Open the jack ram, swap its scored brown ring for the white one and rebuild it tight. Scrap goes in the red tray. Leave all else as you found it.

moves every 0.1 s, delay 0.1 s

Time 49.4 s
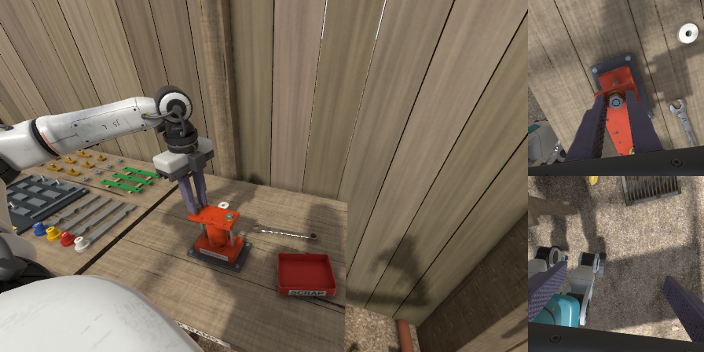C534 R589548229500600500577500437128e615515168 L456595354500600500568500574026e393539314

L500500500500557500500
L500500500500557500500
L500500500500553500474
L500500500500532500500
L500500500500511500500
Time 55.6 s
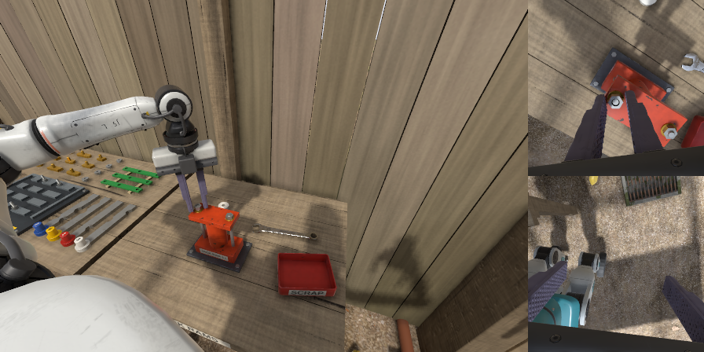C534 R589548229500600500577500437128e615515168 L456595354500600500599500517026e393539314

L500500500500532500500
L500500500500511500500
hold
hold
hold
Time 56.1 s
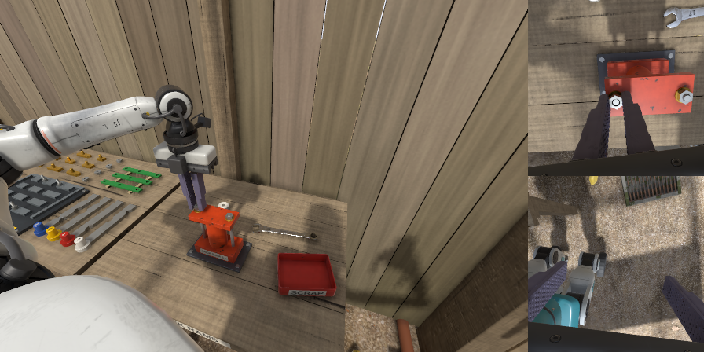C534 R589548229500600500577500437128e615515168 L456595354500600500597500477016e393539314

L500500500500496500500
L500500500500476500500
L500500500500454500500
L500500500500445500500
L500500500500444500500
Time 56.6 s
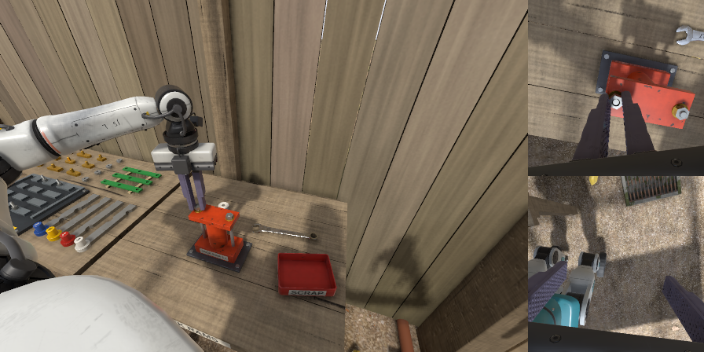C534 R589548229500600500577500437128e615515168 L456595354500600500597500524016e393539314

L500500500500443500500
L500500500500443500500
L500500500499443500500
L500500500499443500500
L500500500500444500500
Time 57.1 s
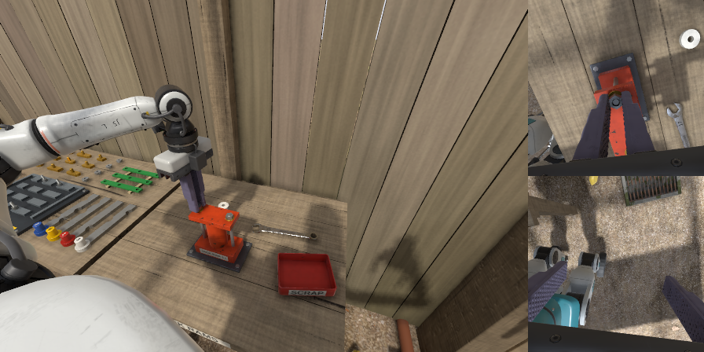C534 R589548229500600500577500437128e615515168 L456595354500600500523500597016e393539314

L500500500500444500500
L500500500500443500500
L500500500499443500500
L500500500499443500500
L500500499500443500500
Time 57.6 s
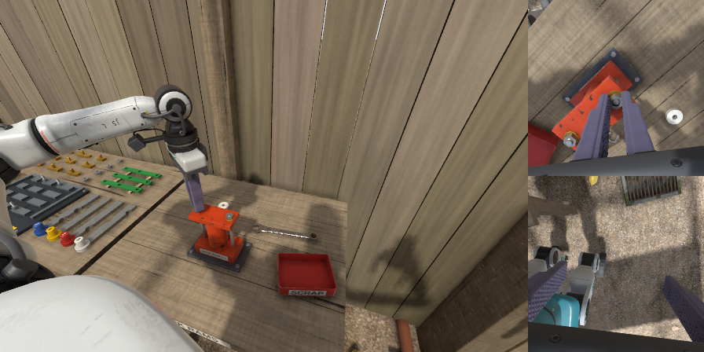C534 R589548229500600500577500437128e615515168 L456595354500600500425500566016e393539314

L500500499500443500500
L500500499499444500500
L500500499499444500500
L500500499499443500500
L500500499499443500500
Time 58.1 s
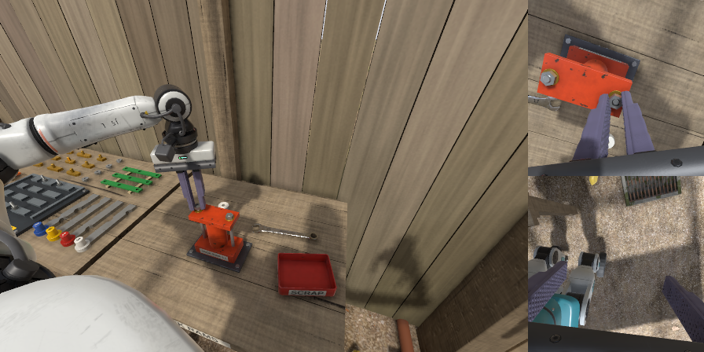C534 R589548229500600500577500437128e615515167 L456595354500600501407501464016e393538314

L500500499499443500500
L500500499499443500500
L500500499499444500500
L500500500499444500500
L500500500499447500510
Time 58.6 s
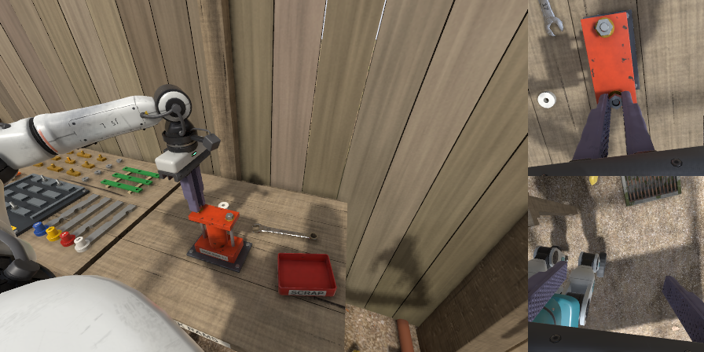C534 R589548229500600500577500437128e615515168 L456595354500600501489501401016e393538314

L500500500499467500500
L500500500499489500500
hold
hold
hold
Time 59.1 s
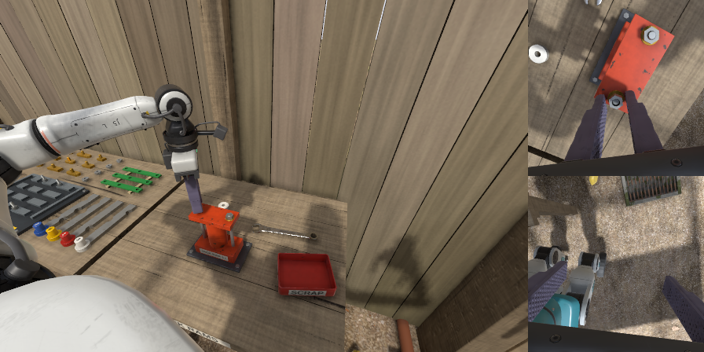C534 R589548229500600500577500437128e615515168 L456595354500600500529500404026e393539314

hold
hold
L501500500500524500500
L501500500500548499500
L500500500500556499500
L499500500501556500500
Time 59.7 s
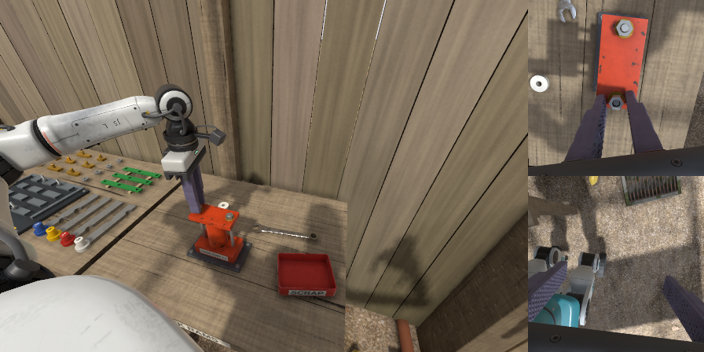C534 R589548229500600500577500437128e615515168 L456595354500600500462500408026e393539314

L500500500501556500500
L500500500501557500500
L500500500500557500500
L500500500500557500500
L501500500500557499500
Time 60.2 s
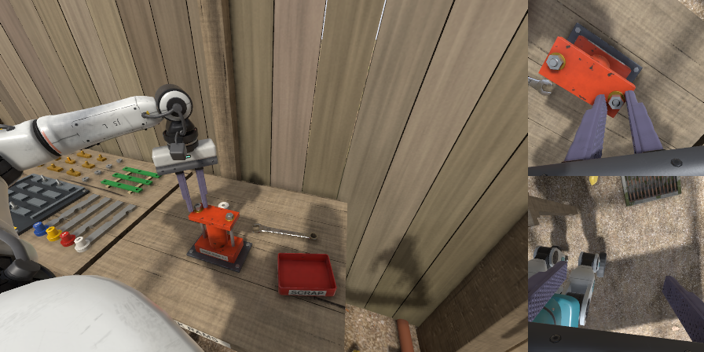C534 R589548229500600500577500437128e615515168 L456595354500600500402500481026e393539314

L500500500500557499500
L500500500501556500500
L500501500501556500500
L500500500500557500500
L500500500500557500500
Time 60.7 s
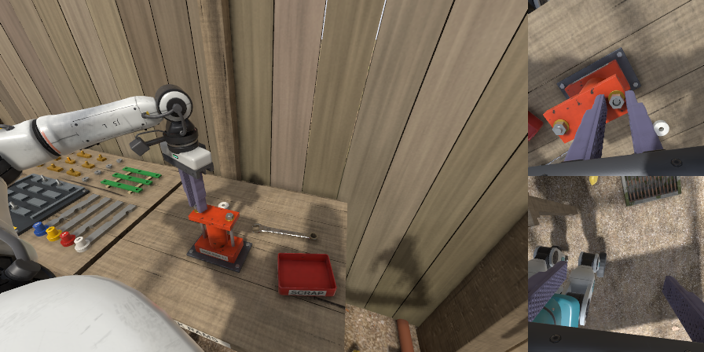C534 R589548229500600500577500437128e615515168 L456595354500600500437500578026e393539314

L500500500500557499500
L500500500500557499500
L500500500501556500500
L500500500501556500500
L500500500500557500500
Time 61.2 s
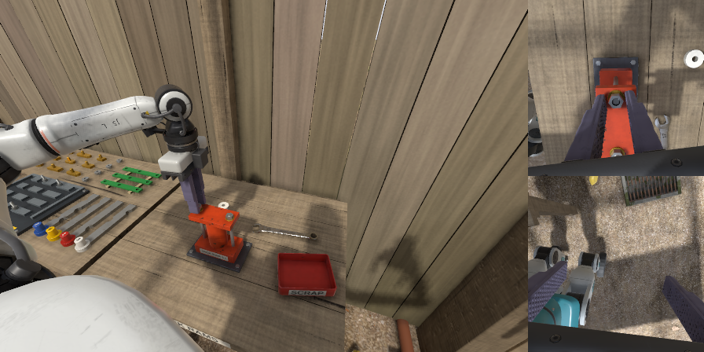C534 R589548229500600500577500437128e615515168 L456595354500600500550500587026e393538314

L500500500500557500500
L500500500500557500500
L500500500500557500500
L500500500501556500500
L500500500501552500474
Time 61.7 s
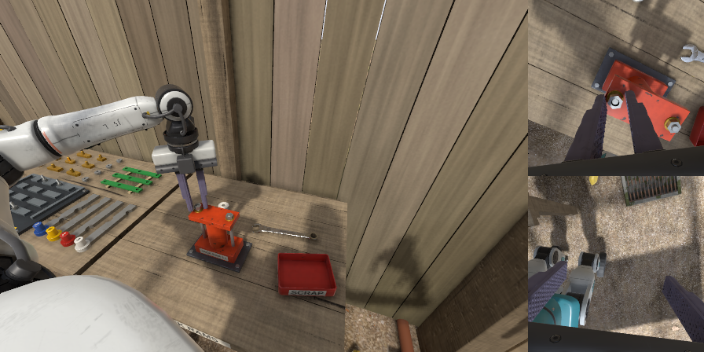C534 R589548229500600500577500437128e615515167 L456595354500600500600500507026e393539314

L500500500500533500500
hold
hold
hold
L501500500500500500500
L501500500500496500500
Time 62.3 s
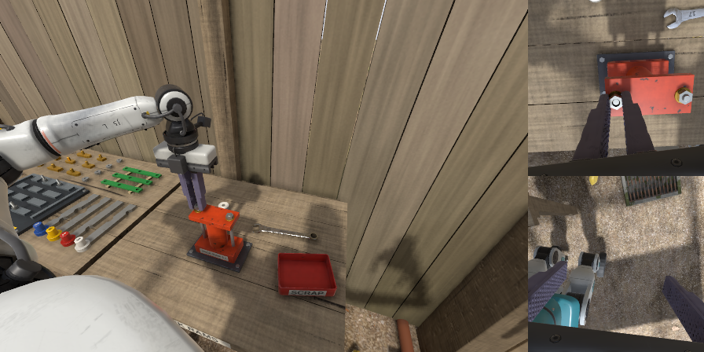C534 R589548229500600500577500437128e615515168 L456595354500600500597500478016e393539314

L501500500500476500500
L501500500500454500500
L501500500500445500500
L501500500499443500500
L501500500499442500500
